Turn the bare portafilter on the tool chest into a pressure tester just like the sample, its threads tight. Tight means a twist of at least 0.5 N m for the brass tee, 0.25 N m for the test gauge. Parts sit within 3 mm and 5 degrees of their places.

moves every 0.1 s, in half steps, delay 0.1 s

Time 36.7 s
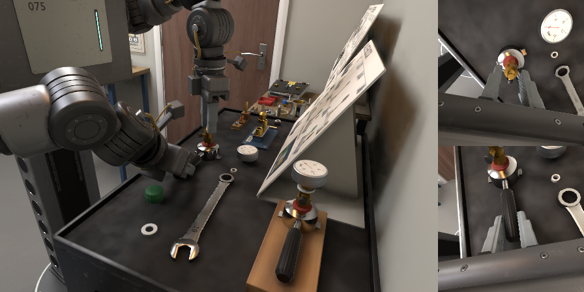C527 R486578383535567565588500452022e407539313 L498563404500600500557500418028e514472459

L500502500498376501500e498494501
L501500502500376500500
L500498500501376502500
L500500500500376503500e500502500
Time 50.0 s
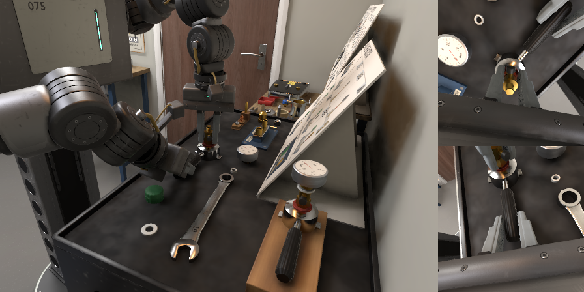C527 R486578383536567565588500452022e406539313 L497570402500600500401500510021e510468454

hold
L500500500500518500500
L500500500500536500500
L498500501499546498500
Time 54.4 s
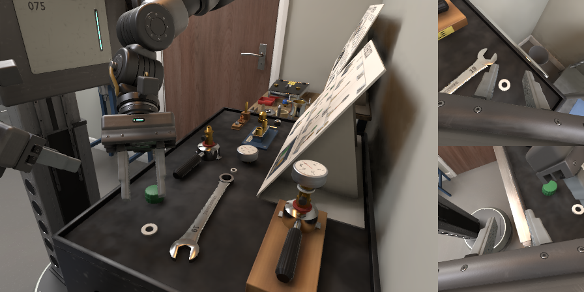C527 R441557352536567566588500452046e356522297 L476564337519566428403500475040e499487430

hold
hold
hold
L501512502
L502524503
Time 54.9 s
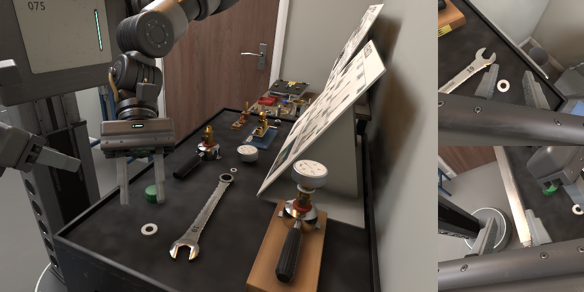C527 R441556352536567566588500452046e356522297 L476565337519566427403500475040e499489430

L504542502
L504554502
L502554503e501534494
L502542503
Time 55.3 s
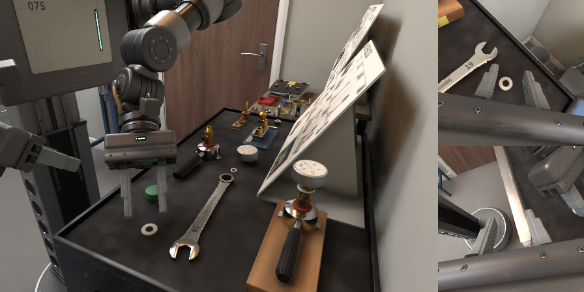C527 R441556352536567566588500452046e356522297 L477573337519566427403500475040e499495429

L501524502
L498516501500500500480
hold
hold
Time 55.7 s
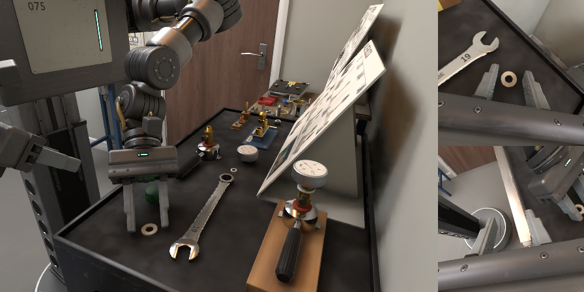C527 R441556352536567566588500452046e356522297 L477578337519566427403500475040e499498429

hold
hold
hold
L500498500500500500495
L501490502
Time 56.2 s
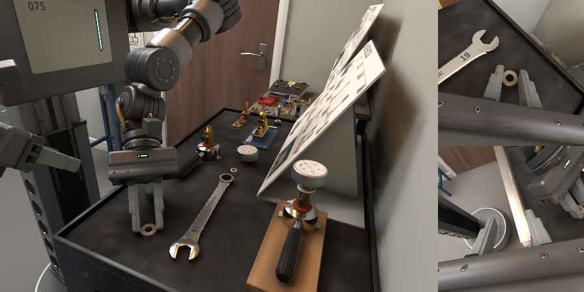C527 R441556352536567566588500452046e356522297 L477578337519566427403500475024e499498429

L502476503
L505450514
L511426527
L517408548500502500500
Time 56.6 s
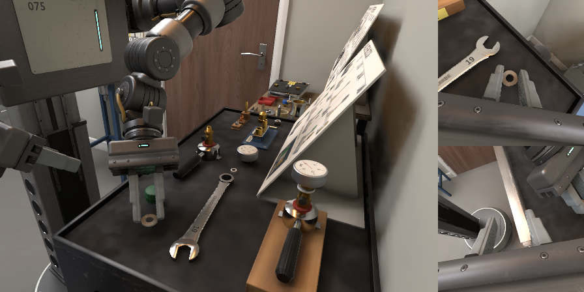C527 R441557352536567566588500452046e356522297 L478570340519566427403500475024e501491432

L523406566501506502500e534416567
L531422585503514500500
L536448601506522501500
L538476615507532499500
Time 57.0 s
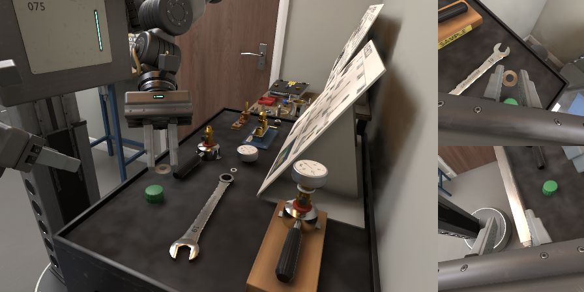C527 R441556352536566566588500452046e356523297 L483555355513567427401501483024e510478448

L542492622507538502500
L541500625504542502500e570516666
L541500628502542503500
L539500629501544502500
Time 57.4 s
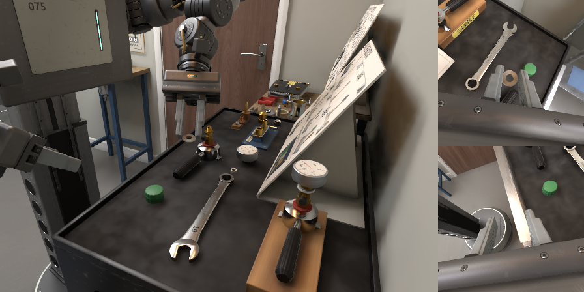C527 R441556352536567566588500452046e356522297 L491553379494569428400500509024e524479479

L538500627498544501500
L537500623494542502500e509532655
L537500616494538502500
L527500590494530502500
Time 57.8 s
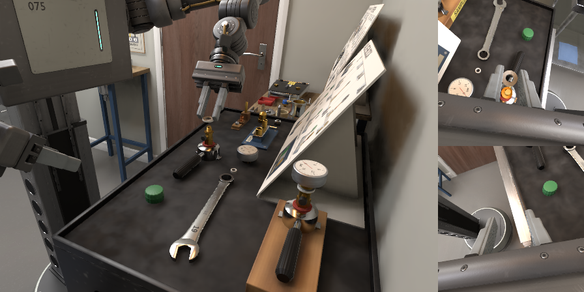C527 R441556352536567566588500452046e356522297 L499553403474567431406500535024e526485510

L518502562497520502500
L509510531498512501500
L505516509
L502518499
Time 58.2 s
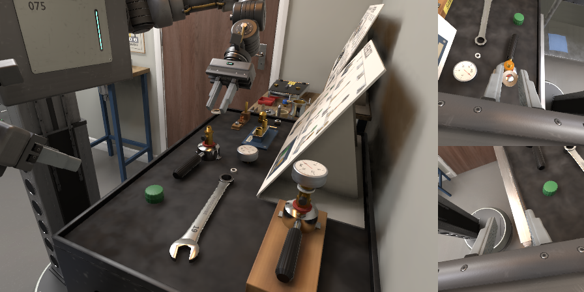C527 R441556352536567566588500452046e356522297 L501554411467566432410500544024e525488518

L500514500
L500508500
L498504501
L500502500
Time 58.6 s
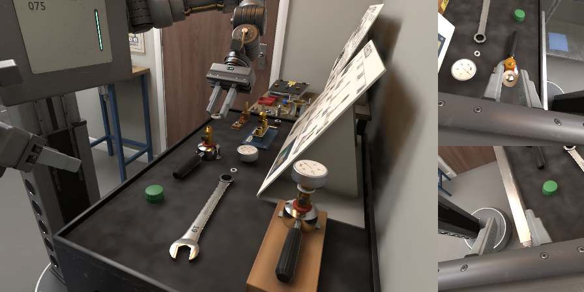C527 R441556352536567566588500452046e356522297 L501556411467566432410500544024e526489518

hold
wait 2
L495500494
L489500483
L484500469
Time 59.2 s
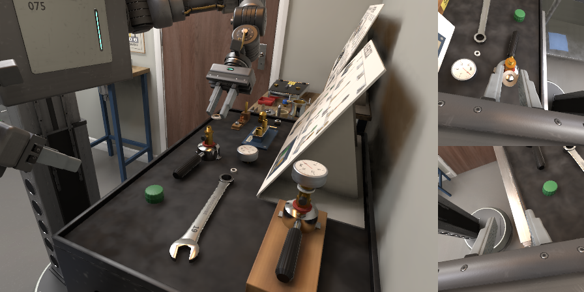C527 R441556352536567566588500452046e356522297 L501557410467566432410500544024e526489516

L481500459e507494457
L483500462e505492458
L488500471
L493502488
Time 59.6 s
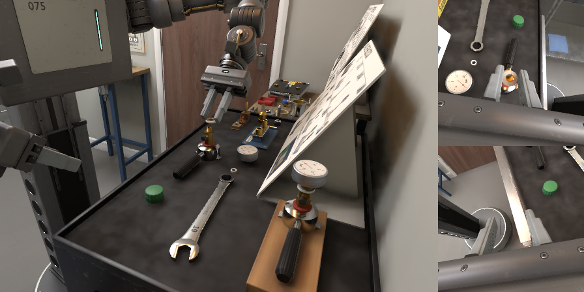C527 R441557352536567566588500452046e356522297 L498557403467566433410500544024e527488509

L498506497
L500506500
L500506500
L500506500
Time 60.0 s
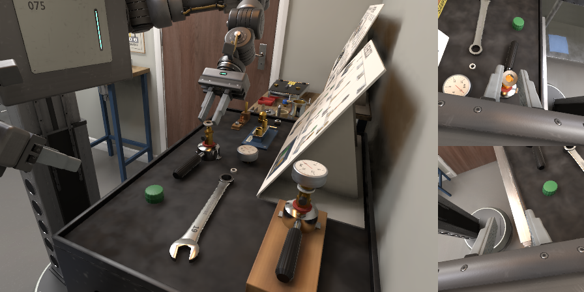C527 R441556352536567566588500452046e356522297 L497558402467566432410500544024e527489508

L500508500
L500508500
L500508500
L498508501
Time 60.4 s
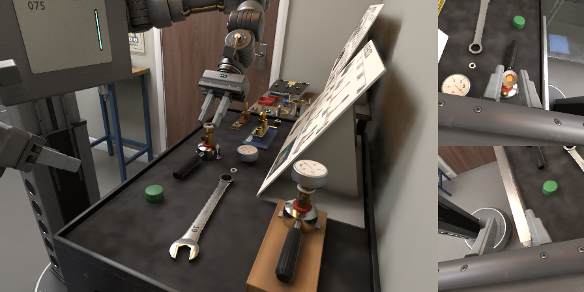C527 R441556352536567566588500452046e356522297 L497559402467566432410500544024e528490507

L498510501
L498512501
L500512500
L500508500
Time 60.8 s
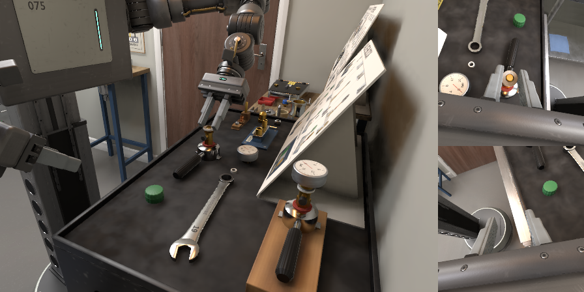C527 R441556352536567566588500452046e356522297 L497561402467566432410501544024e528492507

L500504500
hold
hold
L500500500500500500514
L500500500500500500512
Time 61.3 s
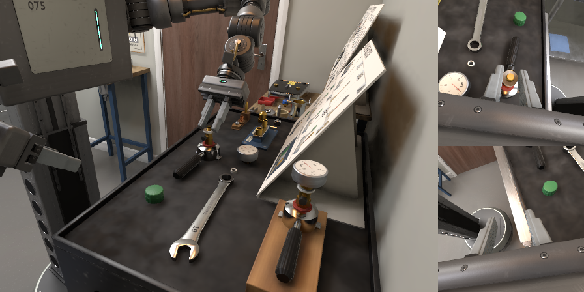C527 R441556352536567566588500452046e356522297 L497562402467566432410500544024e528492507

hold
hold
L498498501
L498490501
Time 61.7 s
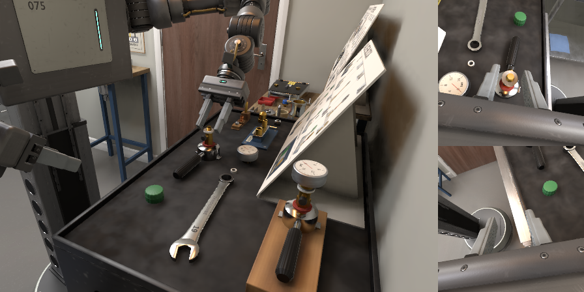C527 R441556352536567566588500452046e356522297 L497562402467566432410500544036e528492507

L501480502501498502528
L507472499509490505500
L513470497520480512500
L522478493535466519500
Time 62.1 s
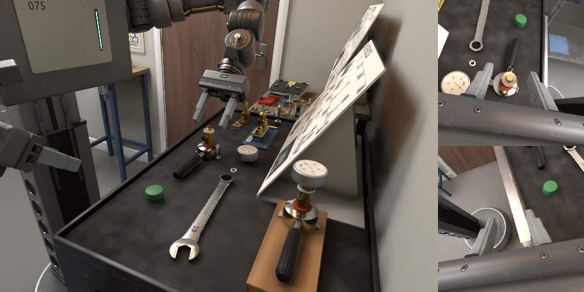C527 R441556352536567566588500452046e356522297 L498558402468568434408494538064e527488507

L529492492548452526500e489442443
L537502492556438527500
L539506492559430527500
L539506492557426521500
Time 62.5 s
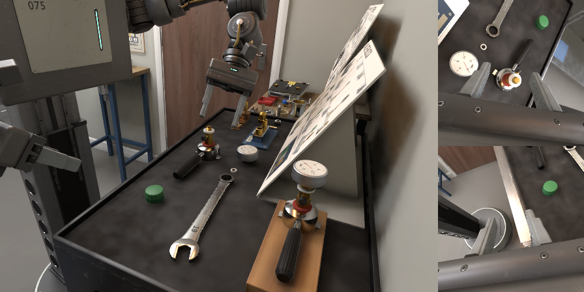C527 R441557352536567566588500452046e356522297 L505557401477584451404471495064e525477494

L541504494555424518500
L541504494553420512500
L541504494551418506500e464464401
L541504494548416500500
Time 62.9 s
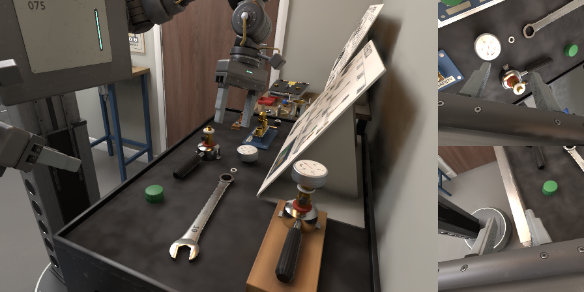C527 R441556352536567565588500452046e356522297 L513558399488596474426474438064e520471477

L539504492545418496500
R500498500 L534510494538428493500
L528522496528442494500
L517540499516464495500
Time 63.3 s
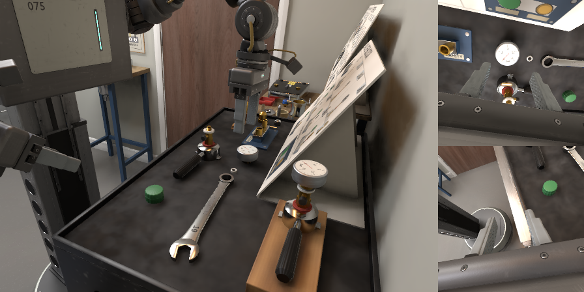C527 R441556352536567566588500452046e356522297 L519560398498600496465496406064e513470460

L508550501508482497500
L504544502
L501530502
L500514500
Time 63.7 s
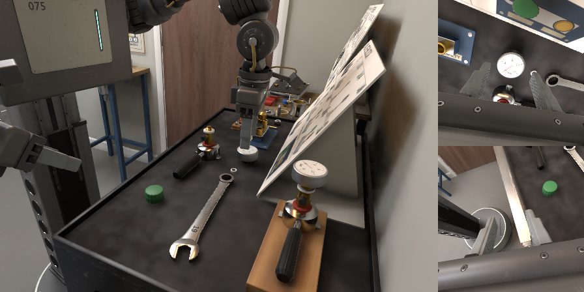C527 R441556352536567566588500452046e356522297 L521568398499600500473500404064e514475456

hold
hold
hold
L500506500
L500514500
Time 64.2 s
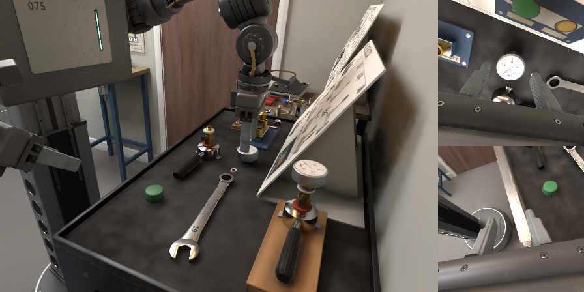C527 R441556352536567566588500452046e356522297 L521569398500600500472500404064e514476456

L500528500
L502534499
R500500500 L502532499
L500522500502500499477
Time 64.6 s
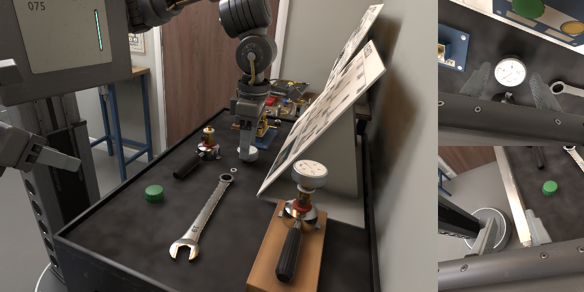C527 R441556352536567566588500452046e356522297 L521575398499600500472500404064e515480455

L500512500
hold
hold
hold
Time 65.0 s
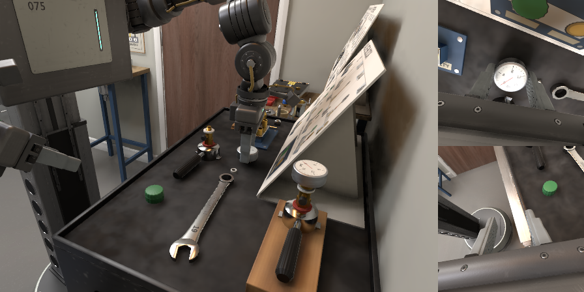C527 R441556352536567566588500452046e356522297 L521576398500600501472501404049e515481454

hold
R501500502 L500498500498500501492
R511498507 L500494500
R526496518 L500484503
R553492532 L500460503
R576488545498502501500 L497438502
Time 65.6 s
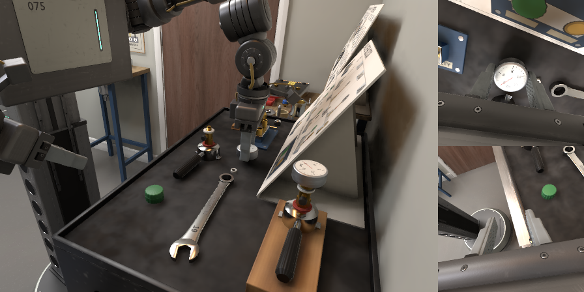C527 R446556355536567566588500452046e362523297 L521573398500600500472500404049e515479455

R595484558 L485418504500502500500e481438512
R606482565500504500500 L469412509502504499500
R610482569 L448414515502508499500
R606486567499504498500 L432424520500508500500
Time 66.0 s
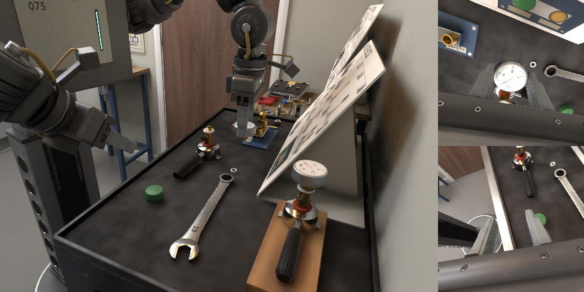C527 R466553367536567565587501451046e386525300 L515557399500600500470500405049e511467458

R592502563499504498500 L424442523501510502500
R577518557 L423460522501510502500
R554536544500504500500 L425478521501510502500
R535544531 L429492520500508500500
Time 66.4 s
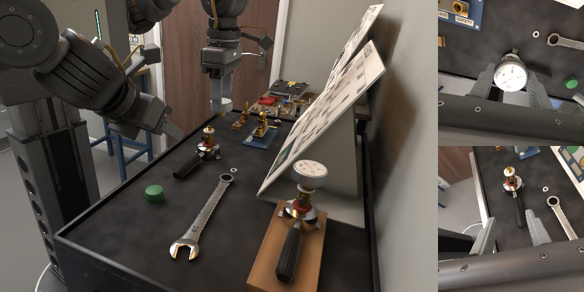C527 R482555378537567564586501449046e403526307 L501548404500600500464500407049e509460462

R518540519 L445498515500506500500
R509528511 L465500510501504502500
R503514508 L481506505
L492512503
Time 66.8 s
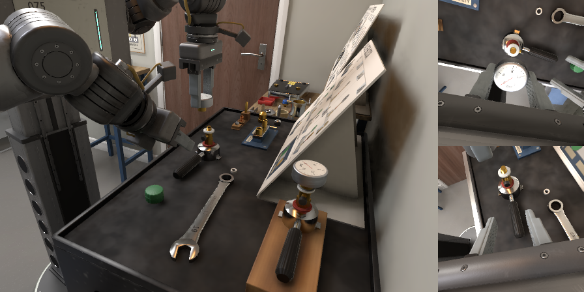C527 R484561381538567564586500448046e406530310 L493548406500600501461501408049e509459462

L498514501
L502508499
L500504500
hold
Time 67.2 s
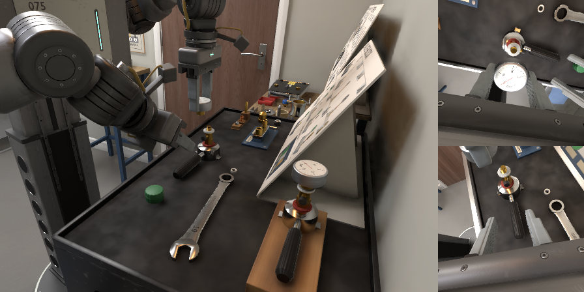C527 R484561381538567564586500448046e406530310 L493550406500600501461501408049e509460462

hold
hold
R504512502500498500500 L509504495
R506526505 L518510494500496500500
R510546510500498500500 L525520490500494500500e504510495
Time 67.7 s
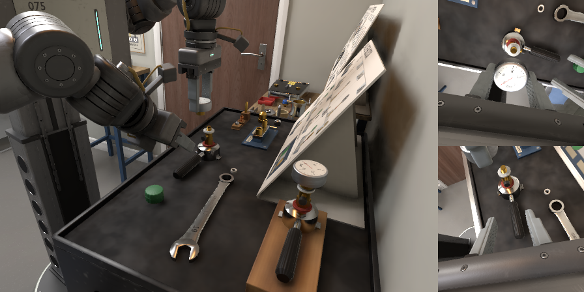C527 R485563382538567564586500449046e406532310 L493551405500600501461501408049e510461462

R510558510500498500500 L527526489499494498500
R508560507 L519522492
R504550505500498500500 L509516495
R500538503
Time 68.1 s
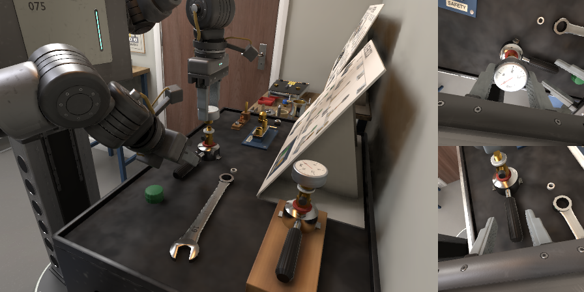C527 R486573383537567565587501450046e407538313 L498555404500600500464500407049e510464460

R498524501
R500512500
hold
hold
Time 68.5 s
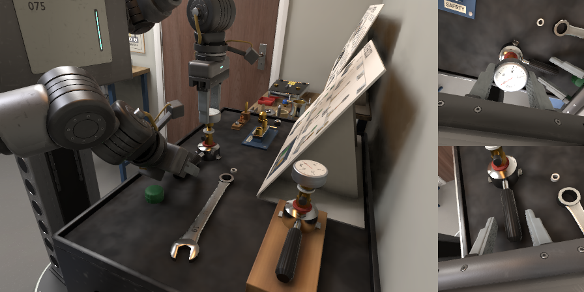C527 R486578383536567565587501451046e406539313 L498556404500600500464500407049e511464460

hold
L498502501
L498508501
L500512500
L500512500
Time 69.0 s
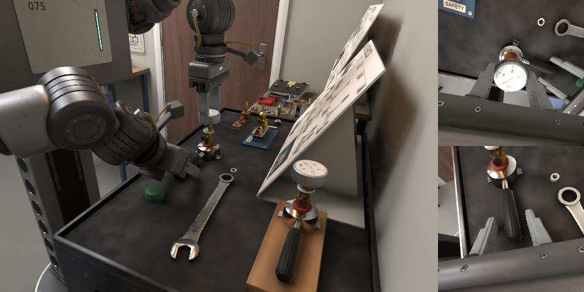C527 R486578383536567565587501451046e406539313 L498557404500600500464500407049e511465460

L500500500
hold
hold
hold
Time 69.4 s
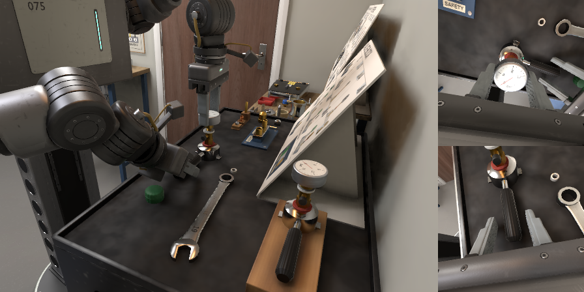C527 R486578383536567565587501451046e406539313 L498557404500600501464501407049e511465460

hold
hold
R500500500500500500464 L500500500498506501500
L500500500498544501500
L500500500498586501500
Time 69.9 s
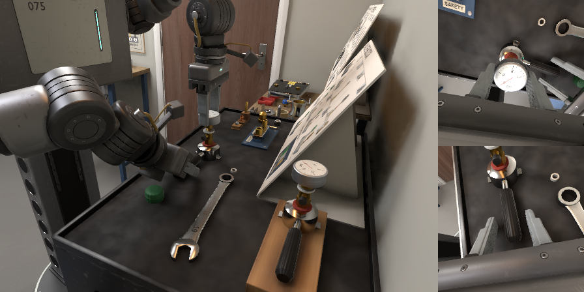C527 R486578383536567565587501451045e406539313 L498557404500600501461501408049e511465460

L500500500500612500500
L500500500500618500500e489482499
L500500500500618500500
L500500500498618501500e486478498
